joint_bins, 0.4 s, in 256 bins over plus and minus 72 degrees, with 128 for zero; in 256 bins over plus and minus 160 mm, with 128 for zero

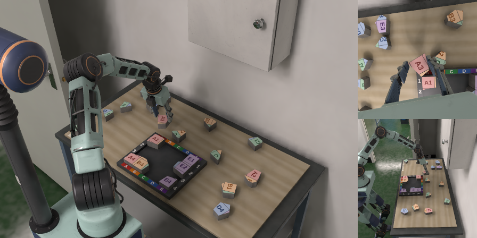R joints -52 53 -40 87 44 39 -13, 609 269 930, 27 6 -96, 18 -98 -1, 58. Torso joints 407. Base. Camera -397 -698 2094, 57 50 -65, 64 -77 -3

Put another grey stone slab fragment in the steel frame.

143 101 156 166 129 109 51 93 129 128 128 128
